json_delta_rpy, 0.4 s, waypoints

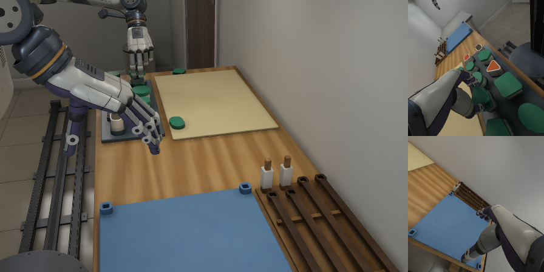R 371 -414 273, 0 0 -100, 100 0 0, 96, tips 15 -12 123, 21 106 124, 4 106 125, -13 107 122, -28 104 102. L 447 319 94, 1 0 -100, 1 100 1, 40, tips 15 -20 124, 25 -75 125, 6 -75 125, -10 -42 56, -22 -42 51. Base. Camera 397 -931 582, 18 84 -51, 98 -21 -1

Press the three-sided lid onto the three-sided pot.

{"right": {"position": {"x": 0.0, "y": 0.0, "z": -0.1}}, "left": {"position": {"x": -49.3, "y": -46.6, "z": -0.4}, "rotation": {"roll": -0.4, "pitch": 0.5, "yaw": -17.8}, "grip": 0.27, "thumb": {"thumb_x": 4.0, "thumb_y": -40.8, "thumb_z": -15.9}, "index": {"index_x": -3.8, "index_y": 22.3, "index_z": -6.0}, "middle": {"middle_x": -0.1, "middle_y": 21.6, "middle_z": -7.4}, "ring": {"ring_x": -0.2, "ring_y": -0.2, "ring_z": -0.2}, "little": {"little_x": 0.6, "little_y": 0.4, "little_z": 0.3}}, "base": {"forward": 0.0, "left": -0.1, "turn_left": 0.0}}
